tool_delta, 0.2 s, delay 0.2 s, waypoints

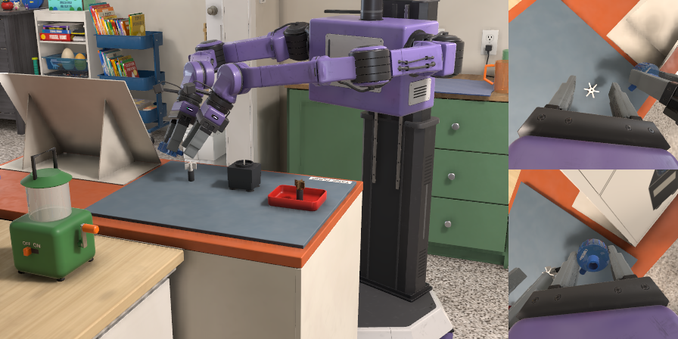R -235 495 1752, -38 85 -36, -37 22 90, 54. L -172 471 1648, -57 82 -10, -17 0 99, 62. Base. Camera 568, 0 31 95, 100 2 0

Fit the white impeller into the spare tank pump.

R500500500500500499490 L501500502500501500503 B501500500
